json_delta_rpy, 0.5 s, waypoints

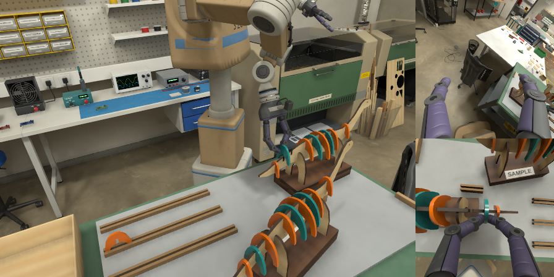R 314 -370 169, 31 -33 -89, -68 -74 3, 0, tips 0 -7 145, 0 9 146. L 424 294 437, 78 -35 -52, -12 -90 43, 126, tips 0 75 146, 0 -74 147. Base. Camera 381 -1117 619, -33 81 -49, 94 35 -6

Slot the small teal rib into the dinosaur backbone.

{"right": {"position": {"x": 0.6, "y": 0.7, "z": -8.9}, "rotation": {"roll": -0.3, "pitch": 0.4, "yaw": 0.5}, "thumb": {"thumb_x": 0.0, "thumb_y": 22.1, "thumb_z": -13.7}, "index": {"index_x": 0.0, "index_y": -34.2, "index_z": -22.6}}, "left": {"position": {"x": 0.3, "y": -0.1, "z": 0.0}, "rotation": {"roll": 0.0, "pitch": -0.1, "yaw": 0.0}}}
